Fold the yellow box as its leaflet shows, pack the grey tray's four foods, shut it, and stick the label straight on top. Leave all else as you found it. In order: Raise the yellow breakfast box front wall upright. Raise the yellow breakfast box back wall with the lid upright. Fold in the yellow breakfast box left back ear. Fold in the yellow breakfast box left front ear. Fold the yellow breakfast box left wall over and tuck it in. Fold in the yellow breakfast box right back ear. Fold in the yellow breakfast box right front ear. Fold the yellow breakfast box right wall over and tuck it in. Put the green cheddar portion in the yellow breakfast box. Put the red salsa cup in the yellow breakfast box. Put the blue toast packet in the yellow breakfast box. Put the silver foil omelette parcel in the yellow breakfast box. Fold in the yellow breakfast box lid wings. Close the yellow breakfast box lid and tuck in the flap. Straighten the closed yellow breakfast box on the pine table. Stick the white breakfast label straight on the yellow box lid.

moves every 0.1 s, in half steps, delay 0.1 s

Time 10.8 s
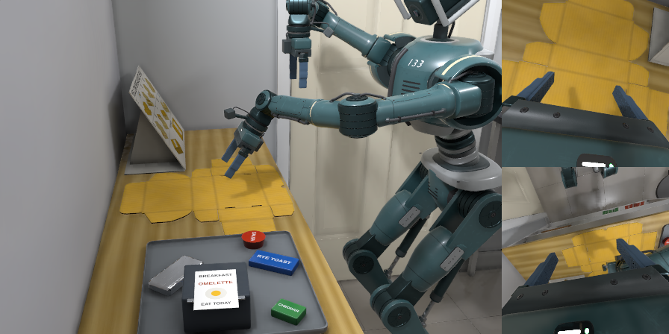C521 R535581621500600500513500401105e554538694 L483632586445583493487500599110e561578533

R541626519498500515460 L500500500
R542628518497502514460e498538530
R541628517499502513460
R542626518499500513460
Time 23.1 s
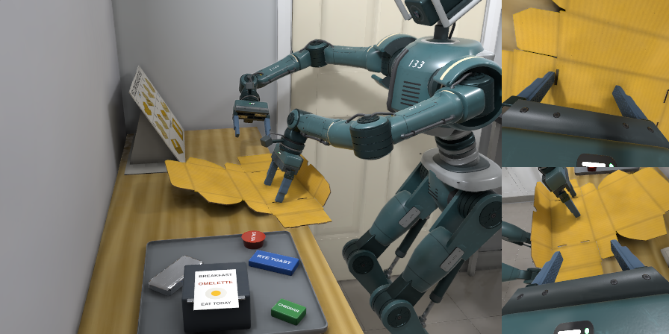C521 R499630643503555417401491490090e561578720 L516650583465593491477501597109e567588522

R426522480472546463500
R426524480470544464500
R424524481470544464500
R424524481470546464500
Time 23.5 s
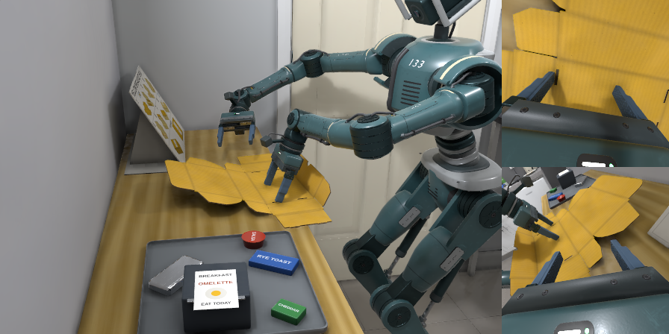C521 R484634639487538408404519522090e556587713 L516650583465593491477501597109e567587522

R431522484473542468500
R456516490482526478500
hold
R496502500
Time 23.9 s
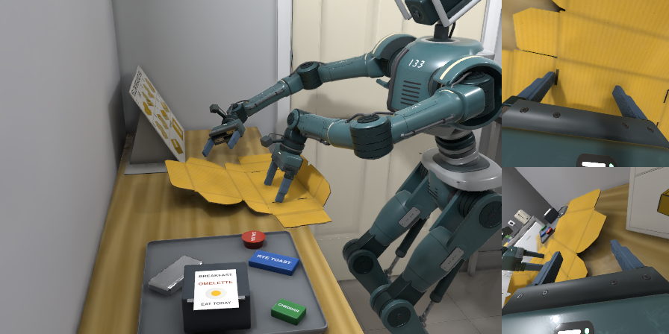C521 R473638636471527408417541539090e555593708 L516650583465593491477501597109e567587522

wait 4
R497504499
hold
hold
R483520473
